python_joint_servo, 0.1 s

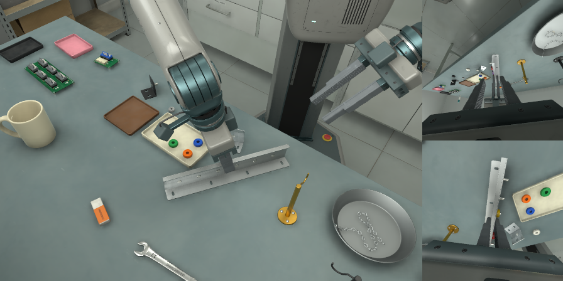R joints -55 140 37 95 134 -61 -87, 605 -287 45, -11 23 -97, -91 -41 0, 11. L joints 98 29 -86 122 82 -52 36, 527 -96 161, 20 -68 -71, 91 40 -12, 43. Torso joints 610. Camera 1027 -280 617, -65 -7 -76, -10 99 0
right.servo_j([-0.956, 2.442, 0.649, 1.657, 2.333, -1.057, -1.510])
right.gripper.move(0.011)
left.servo_j([1.708, 0.500, -1.494, 2.122, 1.429, -0.902, 0.630])
left.gripper.move(0.043)
torso.move(0.610)

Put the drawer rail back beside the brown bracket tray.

right.servo_j([-0.955, 2.443, 0.651, 1.654, 2.336, -1.062, -1.512])
right.gripper.move(0.006)
